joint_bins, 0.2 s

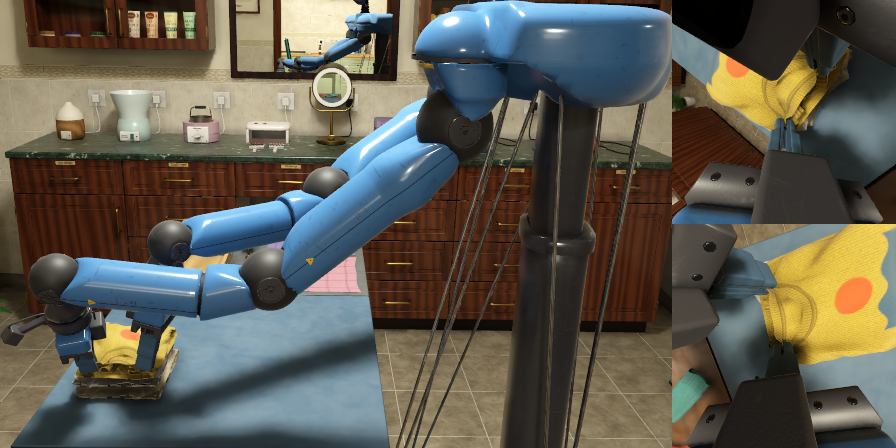R joints -46 57 32 -8 -77 41, 579 258 66, 24 6 -97, 10 -99 -4, 2. L joints 16 43 55 27 -99 -166, 675 279 62, 10 -44 -89, -41 79 -45, 3. Torso joints 628. Base. Camera 91 1227 644, 15 -94 -30, -99 -17 2

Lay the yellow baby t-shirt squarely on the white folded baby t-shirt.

128 128 131 128 125 128 0 128 128 131 128 125 129 15 128 128 128 128
